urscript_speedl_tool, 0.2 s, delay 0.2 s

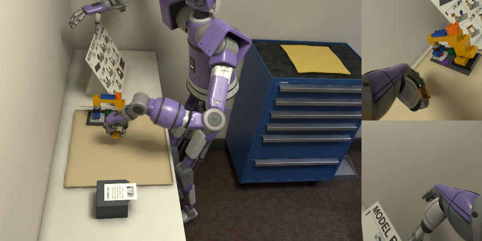R -356 784 1610, -35 92 -19, -82 -39 -42, 96, tips 15 -12 123, 21 106 124, 4 106 125, -13 107 122. L -159 1053 1211, 0 100 -1, 96 0 -28, 27, tips 15 -25 124, 23 -67 126, 6 -67 125, -10 -42 56. Base. Camera 1990, 7 62 78, 99 -11 0

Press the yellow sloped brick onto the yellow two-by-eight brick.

speedl(in_tool([0.000, 0.000, 0.000, 0.00, 0.00, 0.00]), a=5) # right
rq_move(0) # right
set_thumb([0.000, 0.000, 0.000]) # right
set_index([0.000, 0.000, 0.000]) # right
set_middle([0.000, 0.000, 0.000]) # right
set_ring([0.000, 0.000, 0.000]) # right
speedl(in_tool([0.064, -0.096, -0.066, -0.01, 0.03, 0.71]), a=5) # left
rq_move(222) # left
set_thumb([0.000, 0.000, 0.000]) # left
set_index([0.000, 0.000, 0.000]) # left
set_middle([0.000, 0.000, 0.000]) # left
set_ring([0.000, 0.000, 0.000]) # left
set_base([0.000, 0.000, 0.00])
